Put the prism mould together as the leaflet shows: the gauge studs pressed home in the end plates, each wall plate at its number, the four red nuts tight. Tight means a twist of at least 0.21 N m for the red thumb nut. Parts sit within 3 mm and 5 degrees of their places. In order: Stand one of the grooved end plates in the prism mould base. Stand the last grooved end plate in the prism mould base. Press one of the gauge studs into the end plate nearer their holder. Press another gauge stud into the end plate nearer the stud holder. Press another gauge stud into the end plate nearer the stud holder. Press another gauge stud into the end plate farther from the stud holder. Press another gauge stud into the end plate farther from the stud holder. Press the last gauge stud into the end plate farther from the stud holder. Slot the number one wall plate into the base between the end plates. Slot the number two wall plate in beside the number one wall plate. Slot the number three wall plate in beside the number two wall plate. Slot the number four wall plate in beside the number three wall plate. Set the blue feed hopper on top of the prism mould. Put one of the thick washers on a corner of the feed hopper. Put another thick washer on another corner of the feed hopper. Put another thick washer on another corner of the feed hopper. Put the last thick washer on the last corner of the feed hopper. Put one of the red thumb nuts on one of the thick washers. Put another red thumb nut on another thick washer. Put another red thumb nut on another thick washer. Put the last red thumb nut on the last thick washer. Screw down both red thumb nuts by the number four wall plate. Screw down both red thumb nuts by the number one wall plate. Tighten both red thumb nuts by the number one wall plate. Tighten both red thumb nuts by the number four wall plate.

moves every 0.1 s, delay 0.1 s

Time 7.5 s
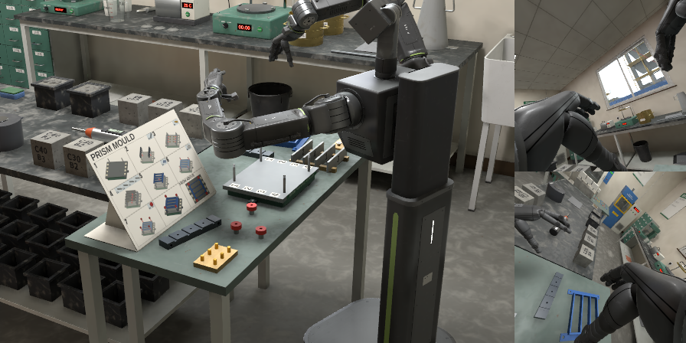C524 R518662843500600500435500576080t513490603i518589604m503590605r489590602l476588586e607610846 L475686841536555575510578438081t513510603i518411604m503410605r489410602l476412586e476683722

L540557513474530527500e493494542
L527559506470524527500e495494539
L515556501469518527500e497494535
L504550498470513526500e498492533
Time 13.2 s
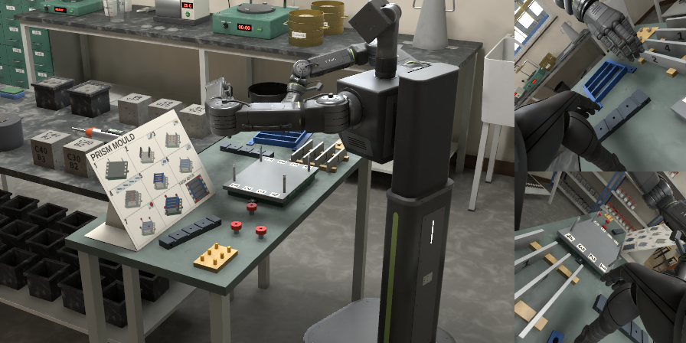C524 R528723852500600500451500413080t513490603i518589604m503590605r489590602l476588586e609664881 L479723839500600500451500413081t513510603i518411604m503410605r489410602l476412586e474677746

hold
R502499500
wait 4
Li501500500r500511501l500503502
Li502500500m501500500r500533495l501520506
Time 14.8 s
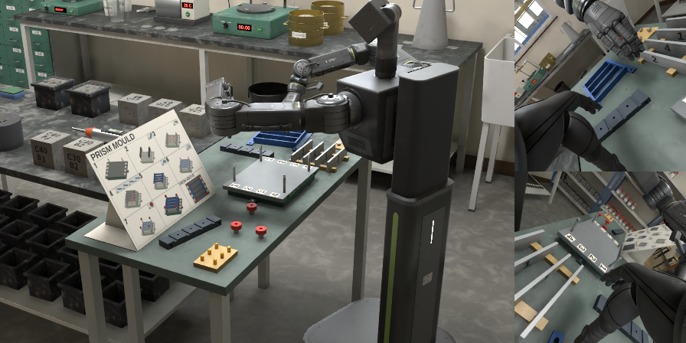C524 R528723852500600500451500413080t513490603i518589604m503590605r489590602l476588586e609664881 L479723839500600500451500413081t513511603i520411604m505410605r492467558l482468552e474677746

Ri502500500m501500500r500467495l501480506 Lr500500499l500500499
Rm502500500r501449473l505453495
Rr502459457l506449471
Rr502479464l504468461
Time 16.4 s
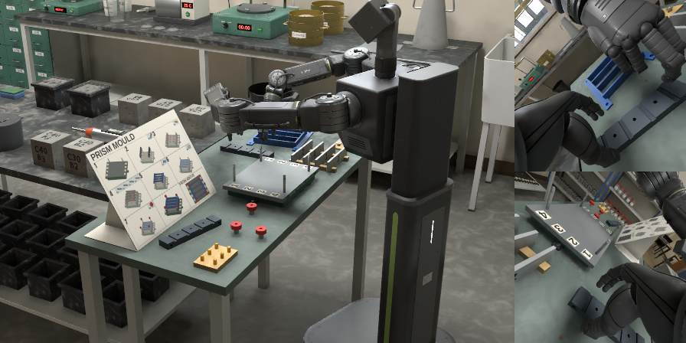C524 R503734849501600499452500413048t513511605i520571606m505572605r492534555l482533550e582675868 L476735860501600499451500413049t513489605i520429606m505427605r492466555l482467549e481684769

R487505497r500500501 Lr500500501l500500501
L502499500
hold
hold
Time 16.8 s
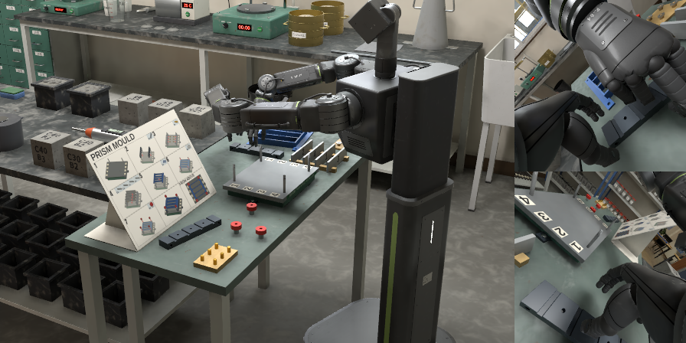C524 R498736848500600500451500413052t513507605i520572605m505572605r492534556l483533550e579676865 L476736860500600500452500413052t513493605i520428605m505428605r492466556l482467550e481684770

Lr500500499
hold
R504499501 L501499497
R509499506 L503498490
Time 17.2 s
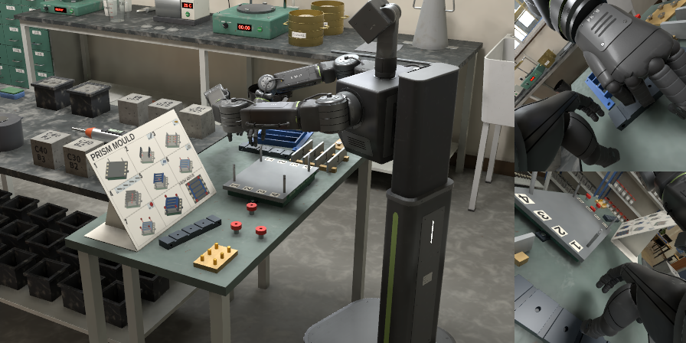C524 R498736848500600500451500413052t513507605i520572605m505572605r492534556l483533550e579676865 L476736861500600500452500413052t513493605i520428605m505428605r492466555l482467550e481684769

R518498513 L506498483
R530498520500499500500 L516498480500499500500
R540497521 L527498484
R542498511500498500500 L538499498500498500500
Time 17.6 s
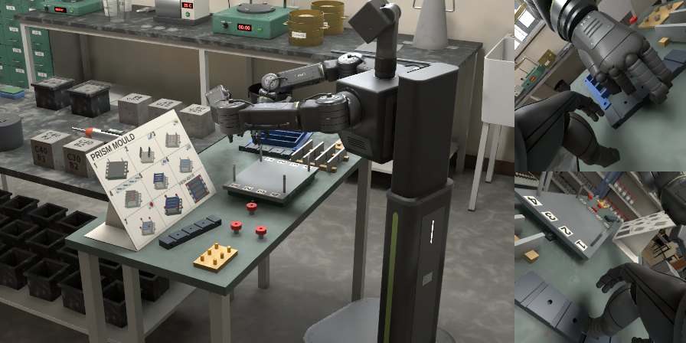C524 R504736853500600500452500413052t513507605i520572605m505572605r492534556l483533550e587675871 L479735856500600500452500412052t513493605i520428605m505428605r492466555l482467550e478683763

R538499497 L542500512
R526501485 L537501519
R515501481499499500500 L528501518
R506501485 L516500511
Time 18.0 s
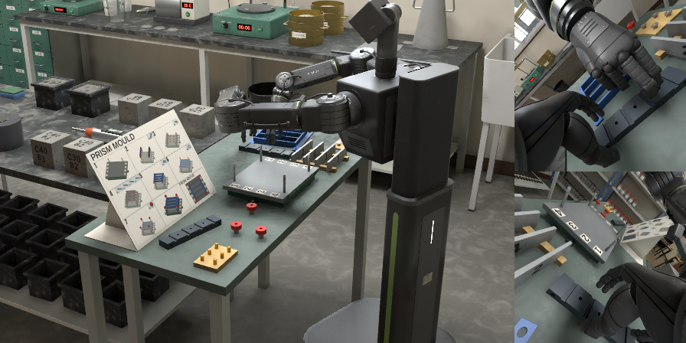C524 R515736852499600500453500412052t513507605i520572605m505572605r492534556l483533550e595673876 L491736859500600500453500411052t513493605i520428605m505428605r492466555l482467550e479682766

hold
hold
hold
hold
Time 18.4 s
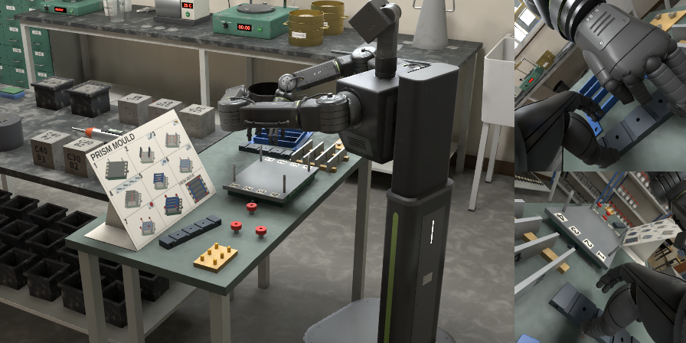C524 R515736850499600500453500412052t513507605i520572605m505572605r492534556l483533550e596673876 L494736861500600500453500412052t513493605i520428605m505428605r492466555l482467550e480682768

hold
hold
hold
L500499498
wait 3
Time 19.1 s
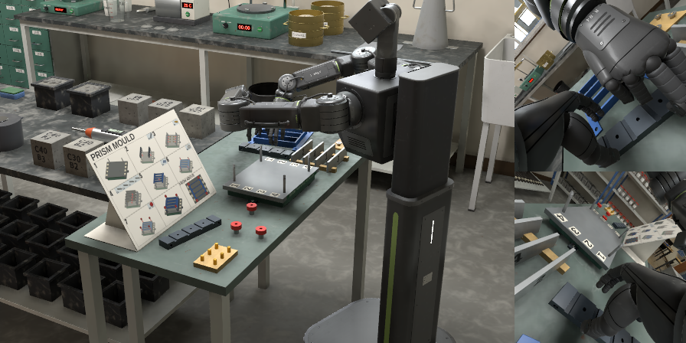C524 R515736850500600500453500412052t513507605i520572605m505572605r492534556l483533550e596673876 L494736861500600500453500412052t513493605i520428605m505428605r492466555l482467550e480682767

R501505499 L501506500
R501513499 L502514500
R501522499500499499500 L502523500500499500500
R501526500t500503500i500498500m500497500 L502528500t500497500i500502500m500503500
R501524500t500505500i500496500m500495500 L501525500t500495500i500504500m500505500
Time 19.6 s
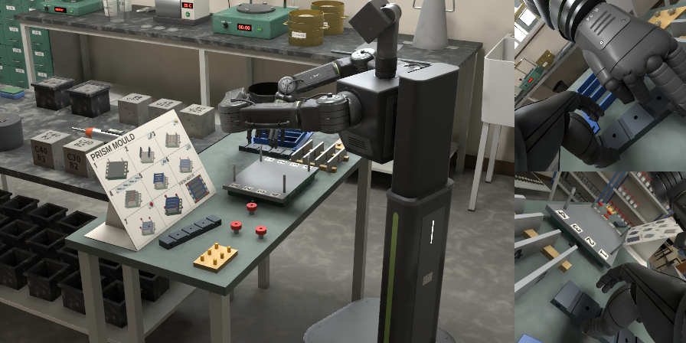C524 R515741850500600500454500411052t513507605i520572605m505572605r492534556l483533550e594676875 L494741861500600500454500411052t513493605i520428605m505428605r492466555l482467550e480685768

R501518500i500496500m500495500 L501519500500500500500i500504500m500505500
R501510499t500504500i500495500m500495500 L501511499t500495500i500505500m500505500
R501504499t500504500i500495500m500495500 Lt500496500i500505500m500505500
Rt500504500i500495500m500495500 Lt500496500i500505500m500505500
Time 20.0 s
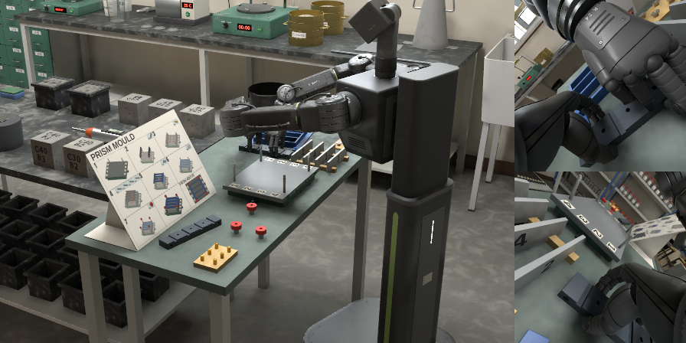C524 R515747850501600500454500411041t513512605i520566606m505566605r492534556l483533550e594679875 L494747861500600500454500411041t513487605i520434606m505434605r492466555l482467550e481688769

Rt500504500i500495500m500499500 Lt500496500i500505500m500502500
Rt500501500i500499500m500499500 Lt500494499i500503499m500503499
Rt501515497i500493498m500492497r500500498l500500499 Lt501480496i499510498m500510497r500500498l500500498
Rt502528492i499486497m500485495l500500498 Lt503467489i499517496m500517494l501500498
Rt504537486i498481495m499481493r500500497 Lt504464486i498519495m499519493r500500497l501500498
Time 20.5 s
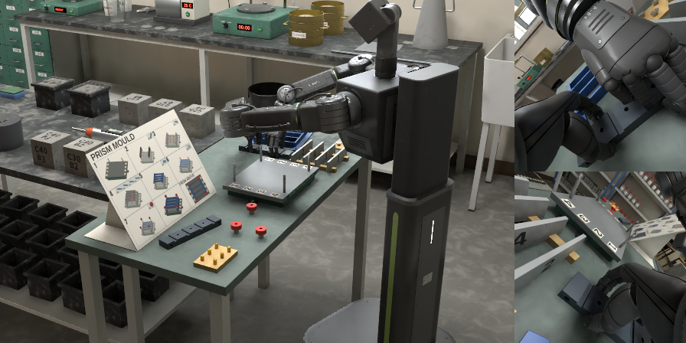C524 R515747850500600500454500411034t513516604i520563605m506563605r492534554l482533549e594679875 L494747861500600500454500411034t513484604i520437605m506437605r492466554l482467549e481688769

R502497499i498481495l501500498 L501496500t504463485i498521494m499520492l501500498
R502491499t504537485i498479494m499480493r500500498l501500498 L501491500r500500498
R503481498r500500498 L503480498r500500498l500500498
R506467495r500500498l500500498 L506467495m499520493r500500498l500500498
R511455489 L512455490
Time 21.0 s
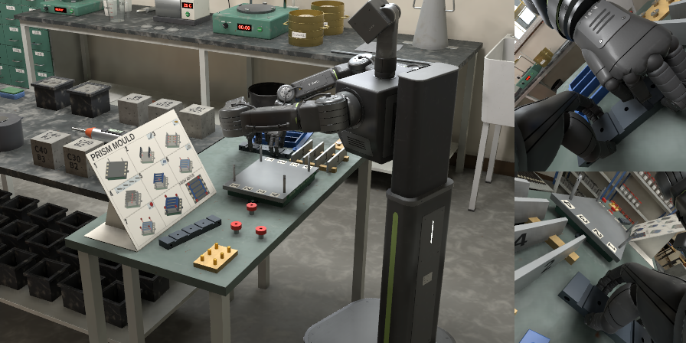C524 R516744850501600500454500411034t513516605i519563605m505563605r492534552l483533547e595676876 L494745861500600500454500411034t513483605i520437605m505437605r492466551l483467546e480686768

R517446484r500500498l500500498 L517445485500500500500r500500498l500500498e492471489
R521442480500501500500 L521441481e491468484
R523441478r500500498l500501498e520462505 L523440478e492468484
R524447473e513475503 L524446474r500499499l500499499e493472480
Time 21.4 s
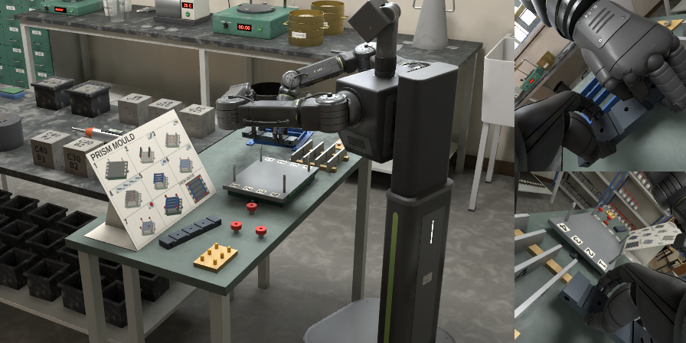C524 R521727845500600500454500411034t513516605i519562605m505563605r492533550l482533545e601665878 L499728856500600500454500411034t513484605i520437605m505437605r492467549l482467544e477676762

R523453467e515467500 L524452468500501500500e493476476
R521466459r500501499l500501499 L522464459e493483469
R519478450500501500500 L519477449e493487460
R517488442 L516487442r499499499l500499499e496472453
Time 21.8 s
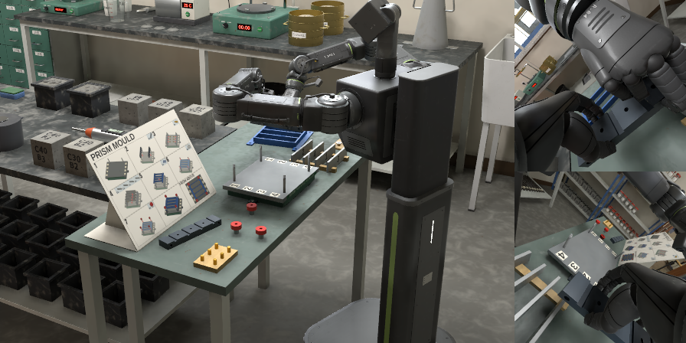C524 R528713834500600500453500412034t513516605i519562605m505562605r492534548l482534543e605654878 L506714846499600500453500412034t513484605i520437605m505437605r492466548l482466544e475669752

R515494437 L515493437499501499500e501456448
R515496435r499501499l500501500 L515496435e507451448
R515497435 L515497435e510459445
R515499436 L515498436e511476444
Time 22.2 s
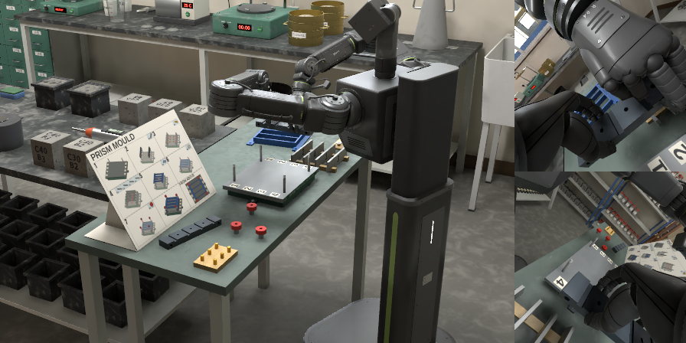C524 R532712813500600501453501412034t513516605i520562605m505562605r492535547l482535543e600646873 L511712825499600500452500412034t513484605i520437605m505437605r491465547l482465543e476655734

R513501438 L513499438e511496442
R506507446499501500500 L507506447e508516447
R496516458 L497515459499501499500e506529457
R487526474 L488526474e503532470
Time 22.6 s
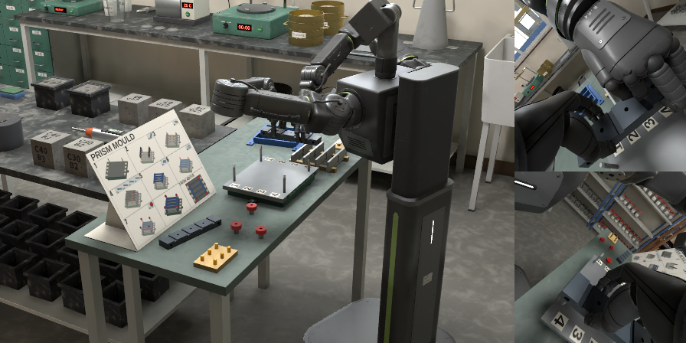C524 R535713796501600501452501412034t513516605i520562605m505562605r491535547l482535543e592638865 L514713808500600501453500412034t513484605i520437605m505437605r491465547l482465543e478655719

R480535488 L481534488e501528487
R480538497 L481538497e498520496
R486538501 L486538500e497515502
R493535501 L493534500e497514505
